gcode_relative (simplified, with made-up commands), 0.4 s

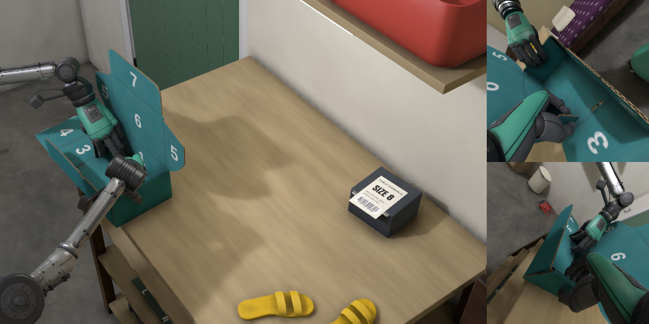R 557 -108 858, 34 2 -94, 5 100 4, 16, tips 18 29 123, 21 59 123, 4 61 122, -12 72 122, -27 74 109. L 569 110 823, 13 13 -98, -6 99 13, 21, tips 16 -40 123, 20 -53 122, -2 -100 126, -14 -107 122, -29 -105 102. Base. Camera 143 -1145 1978, 41 60 -68, 83 -56 0

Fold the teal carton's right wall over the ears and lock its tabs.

T1 G91 G1 X2.7 Y2.3 Z-23.5 A-2.2 B0.4 C1.5 S23.7
T1 M100 (thumb) -1.9 -21.2 6.3
T1 M100 (index) 0.4 9.7 3.0
T1 M100 (middle) -0.1 4.3 1.9
T1 M100 (ring) 0.0 -4.6 0.1
T1 M100 (little) -0.1 -5.0 0.0
T2 G91 G1 X0.0 Y0.0 Z0.0 A0.0 B0.0 C0.0 S6.7
M100 (base) 0.1 0.1 0.1
